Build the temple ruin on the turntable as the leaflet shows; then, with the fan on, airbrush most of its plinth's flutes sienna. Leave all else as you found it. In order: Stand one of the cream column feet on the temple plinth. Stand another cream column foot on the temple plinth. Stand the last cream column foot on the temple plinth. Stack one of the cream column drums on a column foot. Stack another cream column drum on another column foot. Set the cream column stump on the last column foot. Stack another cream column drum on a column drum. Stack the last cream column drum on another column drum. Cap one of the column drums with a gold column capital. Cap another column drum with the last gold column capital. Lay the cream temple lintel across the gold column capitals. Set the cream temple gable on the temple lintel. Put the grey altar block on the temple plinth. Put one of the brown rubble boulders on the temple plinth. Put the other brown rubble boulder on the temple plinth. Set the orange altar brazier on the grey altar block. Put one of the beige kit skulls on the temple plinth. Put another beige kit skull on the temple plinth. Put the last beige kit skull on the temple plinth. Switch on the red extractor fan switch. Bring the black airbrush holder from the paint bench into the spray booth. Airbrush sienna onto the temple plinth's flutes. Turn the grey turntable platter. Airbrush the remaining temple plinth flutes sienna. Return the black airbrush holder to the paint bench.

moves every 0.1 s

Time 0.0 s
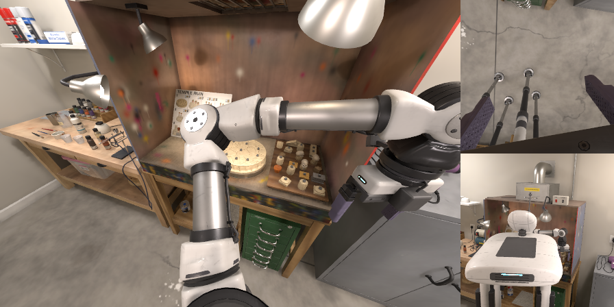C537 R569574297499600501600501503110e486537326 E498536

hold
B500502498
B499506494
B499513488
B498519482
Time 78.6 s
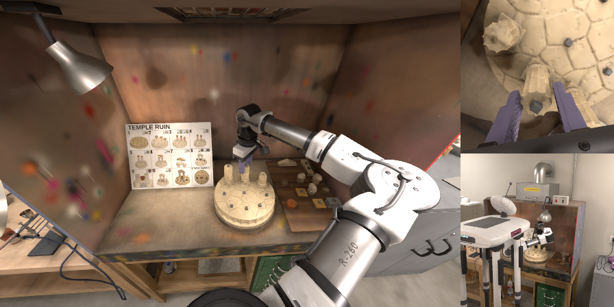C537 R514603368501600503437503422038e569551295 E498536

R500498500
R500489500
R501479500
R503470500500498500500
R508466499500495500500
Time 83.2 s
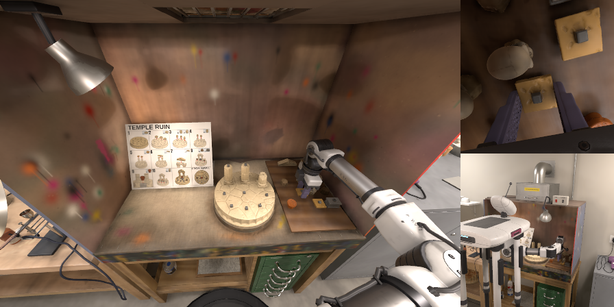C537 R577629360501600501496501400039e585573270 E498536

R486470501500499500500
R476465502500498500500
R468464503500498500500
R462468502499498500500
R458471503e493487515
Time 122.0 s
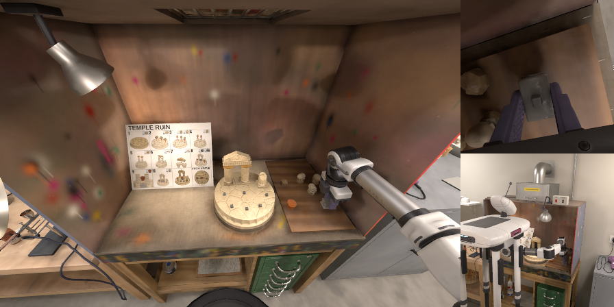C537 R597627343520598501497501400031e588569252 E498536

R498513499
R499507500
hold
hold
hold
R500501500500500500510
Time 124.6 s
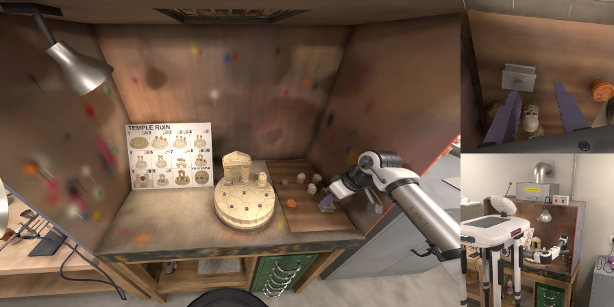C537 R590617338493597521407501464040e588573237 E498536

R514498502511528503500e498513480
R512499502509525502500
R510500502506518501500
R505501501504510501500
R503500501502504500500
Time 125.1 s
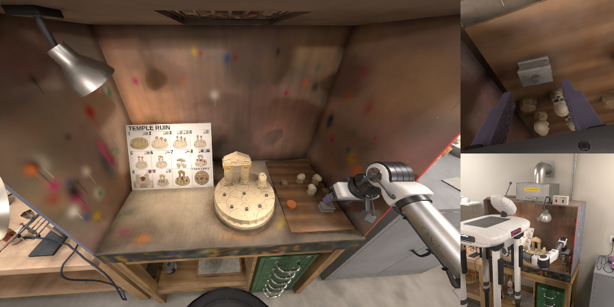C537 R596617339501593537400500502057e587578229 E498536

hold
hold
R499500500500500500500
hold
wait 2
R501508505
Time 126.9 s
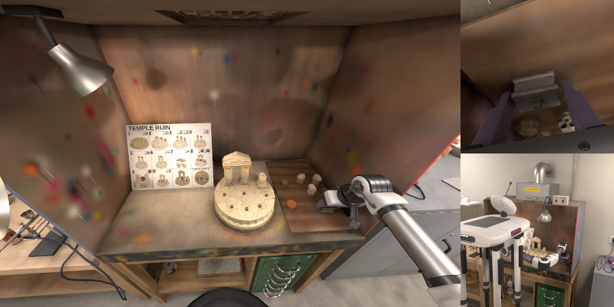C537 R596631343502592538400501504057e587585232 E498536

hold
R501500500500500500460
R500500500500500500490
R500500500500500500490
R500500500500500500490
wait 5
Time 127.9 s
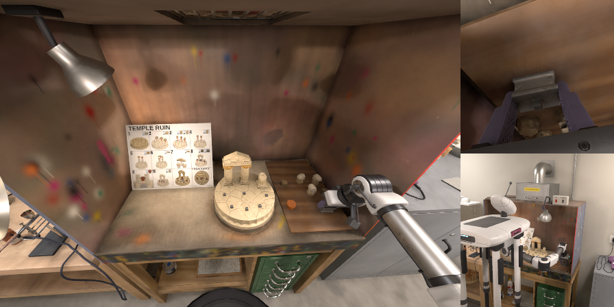C537 R596631343502593538400501503047e587585232 E498536

R498490500
R493479500500499500500
R481471500
R467470501500498500500
R457474501
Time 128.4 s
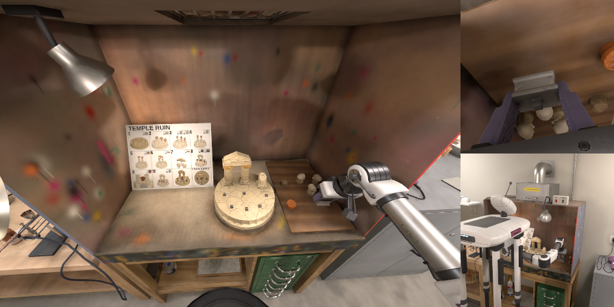C537 R586618343502592538400501501047e587579232 E498536

R452479501500498501500
R449483501499497501500
R448486501
R448488500500498500500
R448489500500497500500
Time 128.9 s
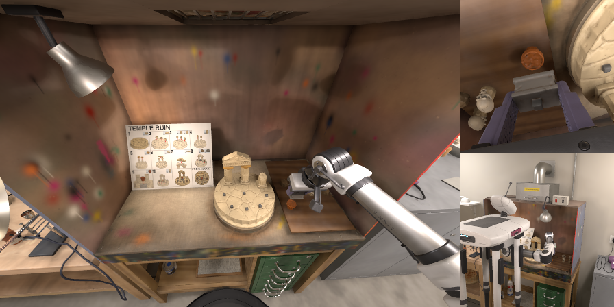C537 R558610344500593538400501497047e587571237 E498536

R448490501
R447492501500498501500
R447493501500498501500
R447493501500498501500
R448494501500497500500
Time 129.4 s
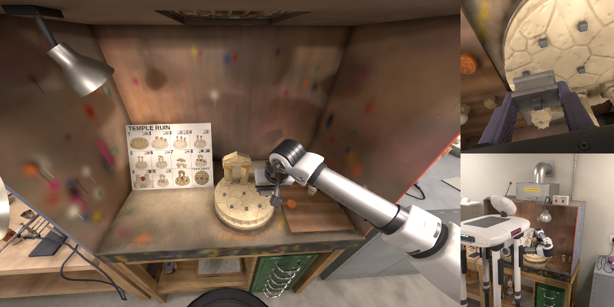C537 R528606344498593537400500494047e587564251 E498536

R452496500
R462498500499498500500
R475499500
R488499500
hold
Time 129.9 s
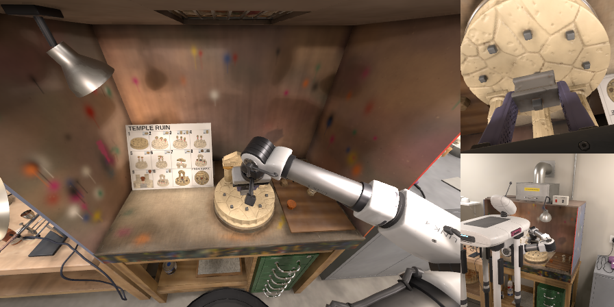C537 R514605344498593536400501491047e584558265 E498536

hold
R500500501
R500501501
R500504505501500500500
R499508510
R499512514501500500500
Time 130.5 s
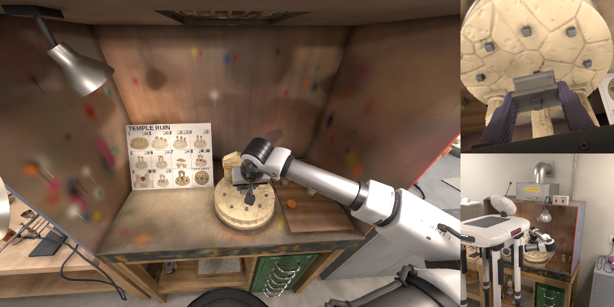C537 R514607347497593537400501491047e584559267 E498536

R498514515502500500500
R499514512
R499514506
R500512502
R499509500
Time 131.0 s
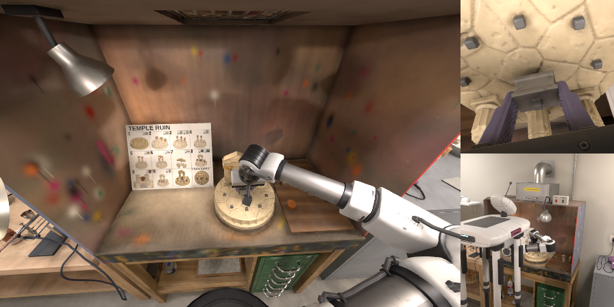C537 R513614352497592539400501491047e583562271 E498536

R500510500
R500511500
R500507500
hold
hold
R500502500
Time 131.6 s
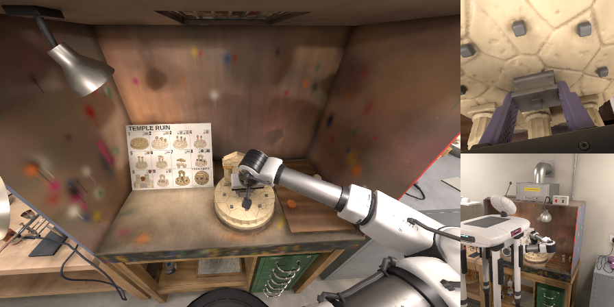C537 R513618352497592539400501491047e584564271 E498536

R500501500499500500510
R500501500500500500506
R500501500500500500500
hold
hold
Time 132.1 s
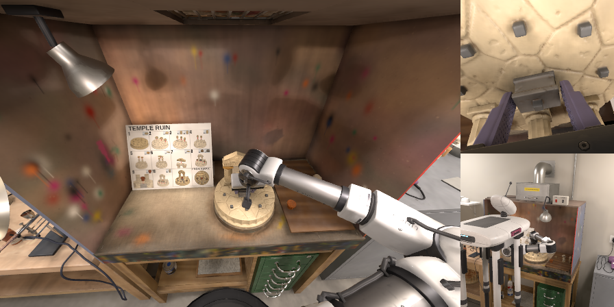C537 R513618352497592538400501491053e584564271 E498536

hold
R500497500
R500489500
R501480500500499500500
R504474502497491499500
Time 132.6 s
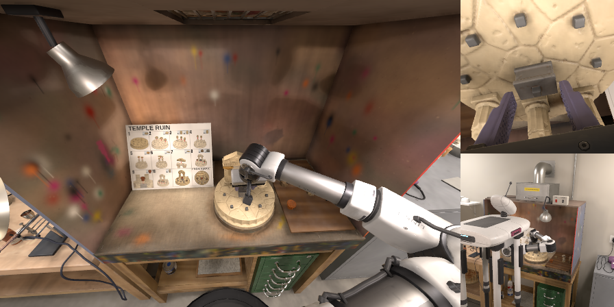C537 R513612352497592538401501489053e583562271 E498536

R510472504493482499500e498496500
R519476509490476498500e499502504
R526483513490472497491
R531489515490471495500
R534495515491471494500
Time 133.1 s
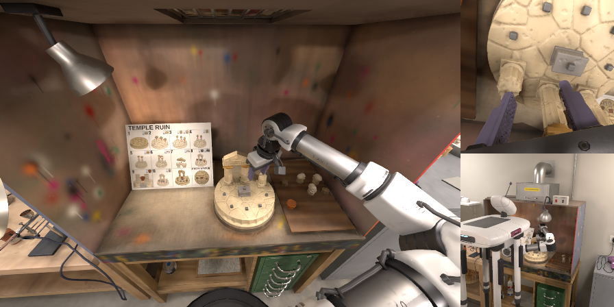C537 R526601358489598517417501444052e582561274 E498536

R536500516491471493500
R537504517492471492500
R536507517493470491500
R536510517494470490500
R536514517496471489500
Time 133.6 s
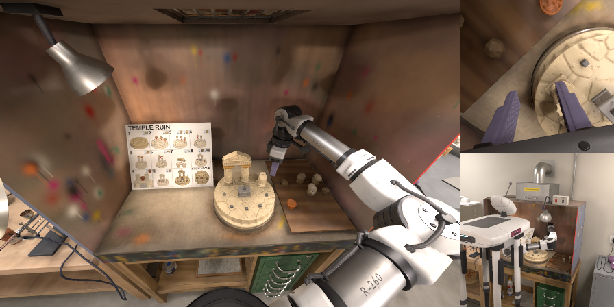C537 R546604367500600499460499409044e578561284 E498536

R534518517497471489500
R531522516498472489500
R527524514499474489500
R519520510500480491500
R511514506501486494500
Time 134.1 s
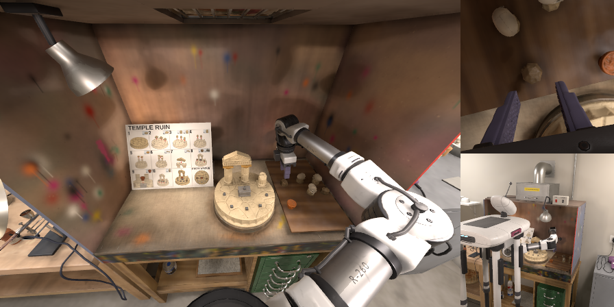C537 R560615374518598500503499400044e576563288 E498536

R505508503501493497500
hold
hold
R500500500500500500500
R501501500
R503510502501499500500
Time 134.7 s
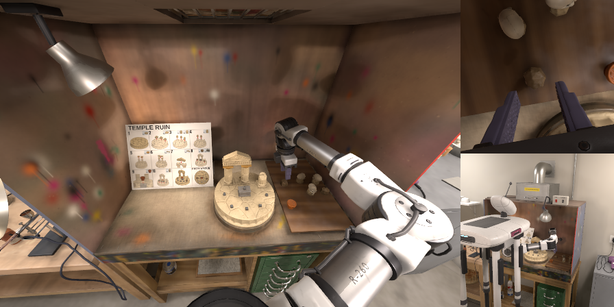C537 R561617375520598502508500400044e577564288 E498536

R505520503
R505527502501499500500
R503530501
R500525500
R500517500
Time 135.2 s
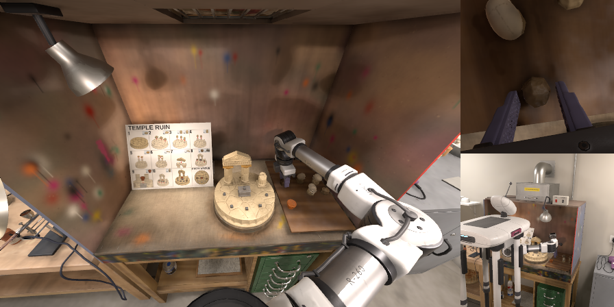C537 R563630375520598503509501400044e578570288 E498536

R500509500
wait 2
R500499500500500500460
R500500500500500500460
R500500500500500500460
hold
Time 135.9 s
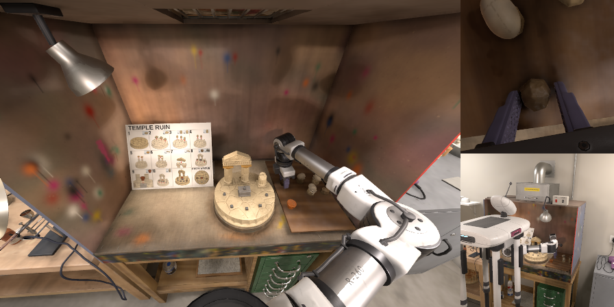C537 R563632375520598503509501400034e578571288 E498536

R500500500500500500460
hold
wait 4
R500490500
R499478499
R496466495500498500500e501485494
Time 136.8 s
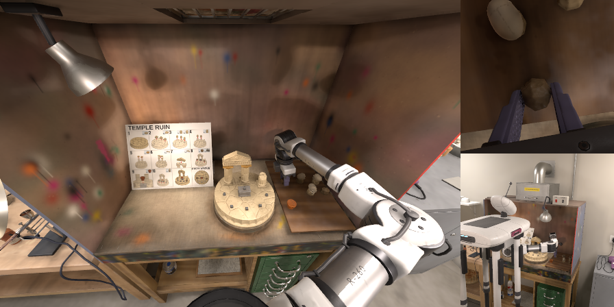C537 R563627375520598503509502400033e578569287 E498536

R491459489500496500500e501482493
R483458483499495500500e501480491
R475462479499495500500
R468469477499495500500
R463474477499495501500
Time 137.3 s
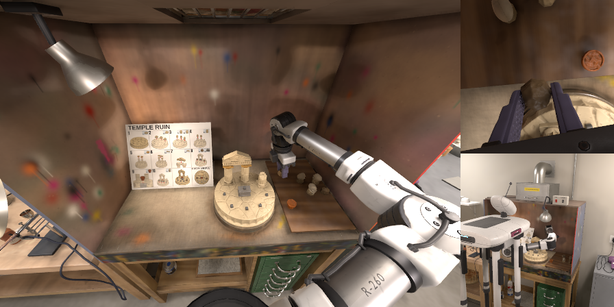C537 R554608367520598505517501401033e578558282 E498536

R460479477499496501500
R457483477499496500500
R455486478500495500500
R453490479500495501500
R452494480499495501500
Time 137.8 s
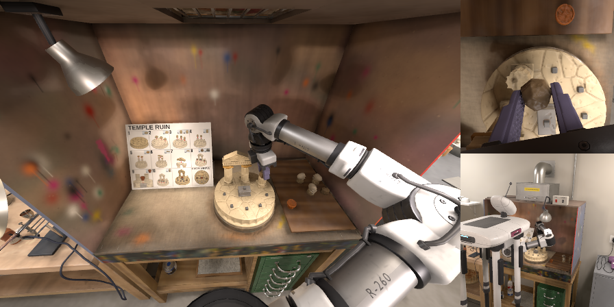C537 R528598354520598507527501404033e576552283 E498536

R451499482499495501500
R451504485499495500500
R451508489499495500500
R453514494499495501500
R458519499500496501500
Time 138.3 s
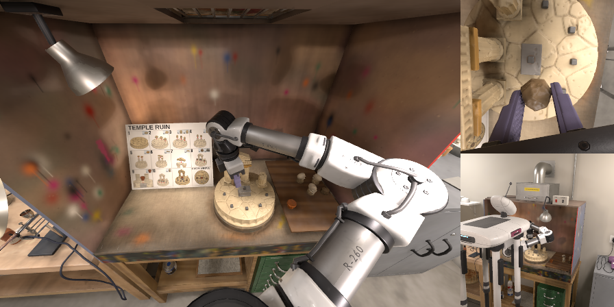C537 R502601347519598507536500407033e568549296 E498536

R469518502500497501500
R481513503500497500500
R491507502
hold
hold
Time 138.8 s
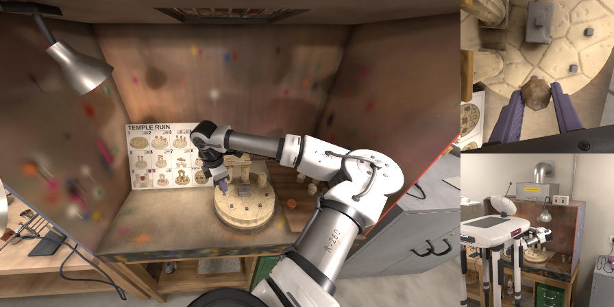C537 R492607348518598508539500408033e562551303 E498536

hold
hold
R500508502501502500500
R501516504501503500500
R501520504501503500500
R501519503
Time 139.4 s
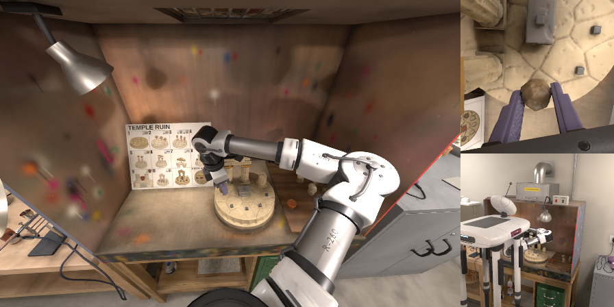C537 R493612349519598508536501407033e563553304 E498536

R501515501
R502510501
R501510500
R500510500
R500508500500500499500
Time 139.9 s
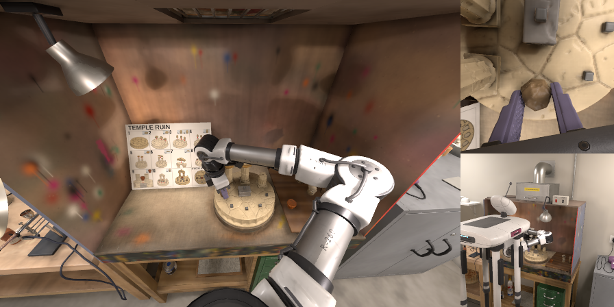C537 R493619350518598508536501407033e563556305 E498536

hold
hold
R501502500
R501501500500500500510
R501501500500500500507
hold
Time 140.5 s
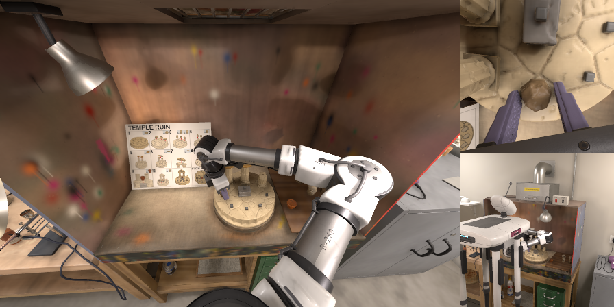C537 R493619350519598509536501407043e563556305 E498536

hold
R500498500
R500489500
R501479500
R505471498500502500500
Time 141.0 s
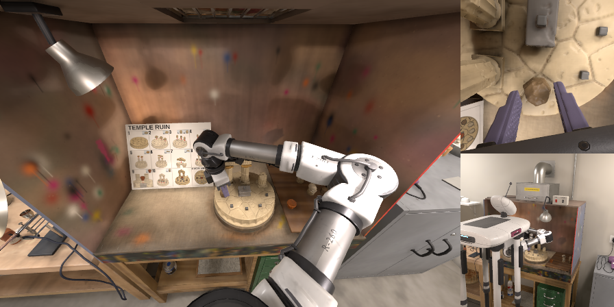C537 R494613350519598509535501407040e563554304 E498536

R512468496500503500500e507489487
R526470496500505500500
R539475496500506500504
R547481497499507500500
R549485498499507500500
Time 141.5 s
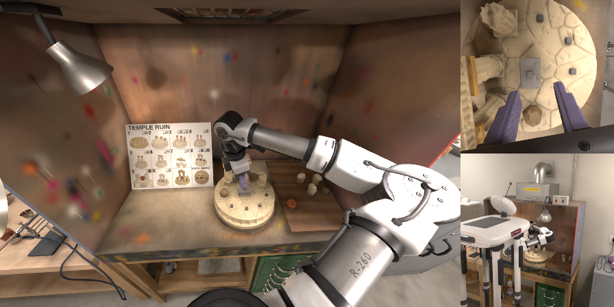C537 R512599347519598506525501403040e571549291 E498536

R550489500500507500500
R551492501500507500500
R552494502500507500500
R551496503499507499500
R551499503499507499500
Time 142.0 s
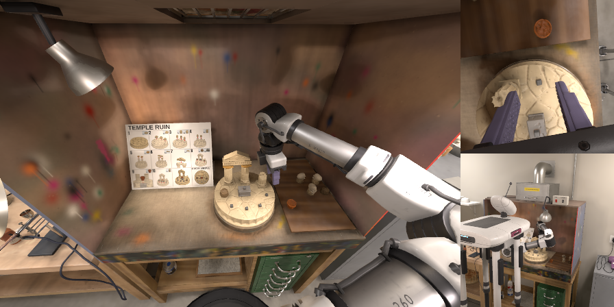C537 R540595348520598503512500401044e579551274 E498536

R551501504500507500500
R551503505500506500500e505498481
R551504506500506499500e501490484
R550506507500507499500
R550508508500507500500
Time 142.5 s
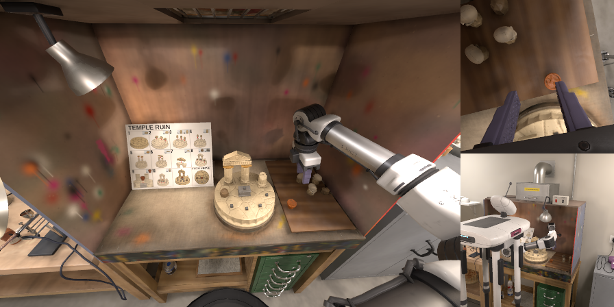C537 R568598351520598500500500400044e582550266 E498536

R549512510500507500500
R548515511500507499500
R545519513500507499500
R543522514500506500500
R538526516500506500500
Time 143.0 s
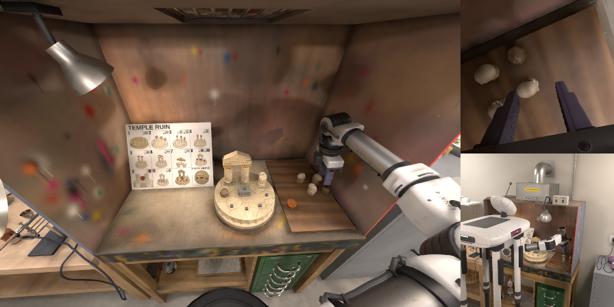C537 R594607357519598497487499401044e583557269 E498536

R532528516500506499500
R523524514501505499500
R514517510501503499500
R505509505
hold
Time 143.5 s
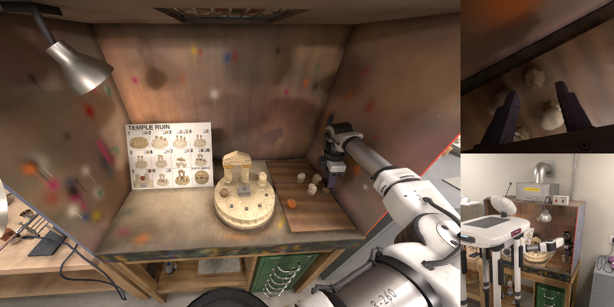C537 R603616363519598496480500402044e582563275 E498536

hold
hold
R504509502
R507520503501500500500
R506528502
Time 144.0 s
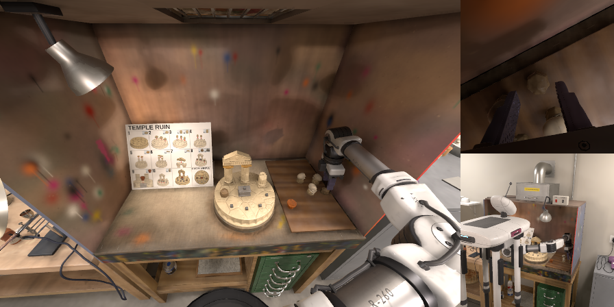C537 R604622363520598497480501402044e582565276 E498536

R503531500501500500500
R501525500
R500517500
R500508501
R500503500
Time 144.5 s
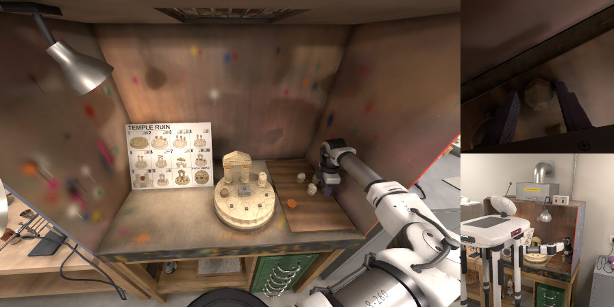C537 R605632364520598497480501402044e583570276 E498536

hold
R500500500500500500460
R500500500500500500460
R500500500500500500460
hold
R500500500500500500463
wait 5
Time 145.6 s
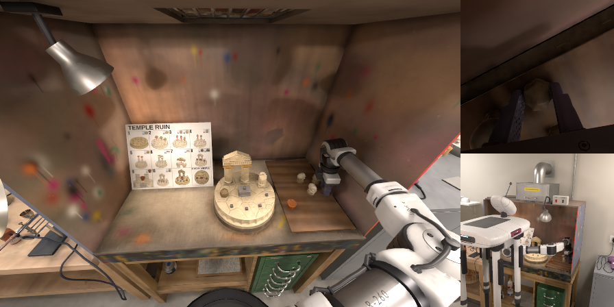C537 R605632363520598497480501402033e583570276 E498536

R499490499500503500500
R497479499500507500500
R491469497500517499500
R482464495500527500500
R472467493499531500500
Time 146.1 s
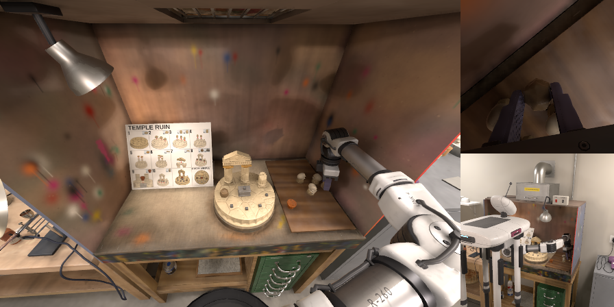C537 R602622362520598494462502407033e582564276 E498536

R464472492499532500500
R458479491499532500500
R455483489500533501500e496482500
R454488489500533501500e495480499
R453491489500533500500
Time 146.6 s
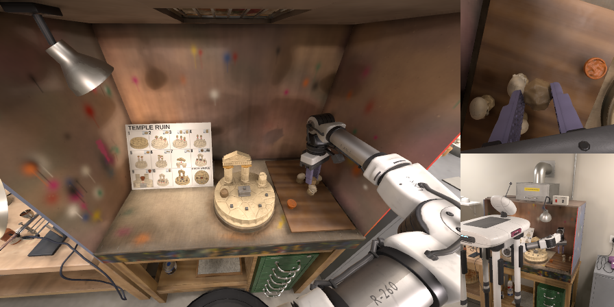C537 R581609357512598484416501446033e579554277 E498536

R452494489499533501500
R451495489500533501500
R451496490500533501500
R451498490500533501500
R452500491500532501500e500499500
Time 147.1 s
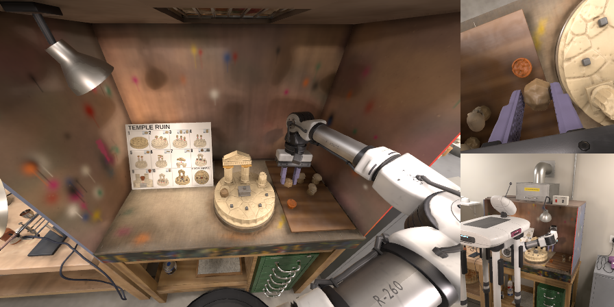C537 R552606351499598481401501511033e578549276 E498536

R456500491500530501500e500499499
R465500493500523501500e499496499
R477500496500516501500
R488500499500508500500
R496500500500503500500
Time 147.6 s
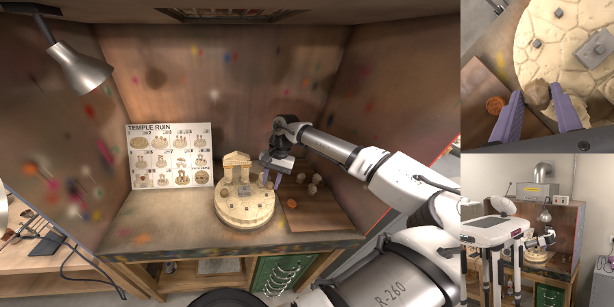C537 R536606348491598483412500547033e578548276 E498536

hold
hold
R501509500501500501500
R500517500
R500520500501500501500
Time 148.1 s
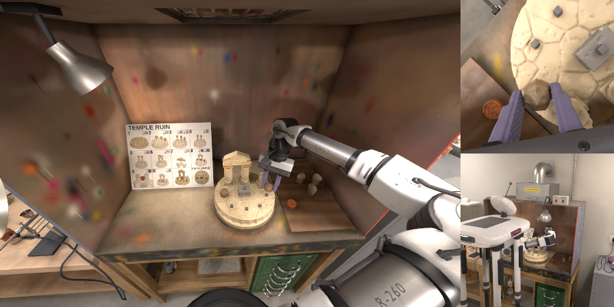C537 R536610348490598483412499548033e578549276 E498536

R500519500
R499515499
R499511499
R499510499
R499510499
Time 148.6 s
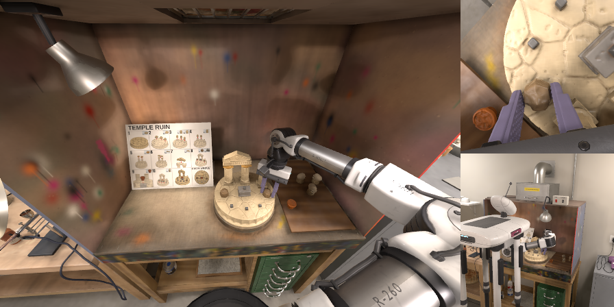C537 R535618348490598484412498548033e580553276 E498536

R500507500
hold
hold
R500502500
R500501500500500500510
R500501500500500500507
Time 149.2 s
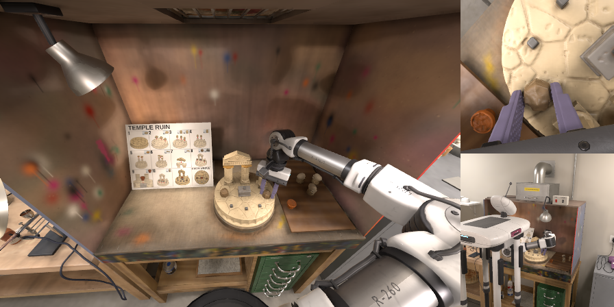C537 R535619348490598484412499548033e580553276 E498536

hold
hold
R500498500
R500490500
R502481500501499500500
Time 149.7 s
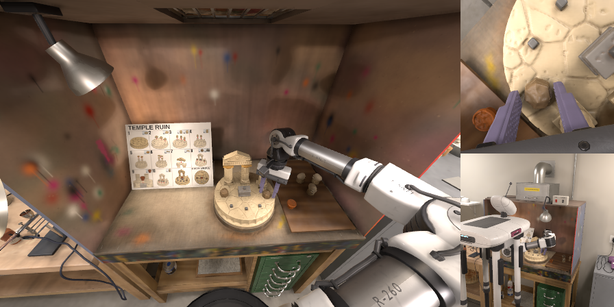C537 R535616348490598484412499547040e579553276 E498536

R510478499502493499500
R520480497504485498500
R532489495506479498500
R540499494507475498506
R541508494508474498500
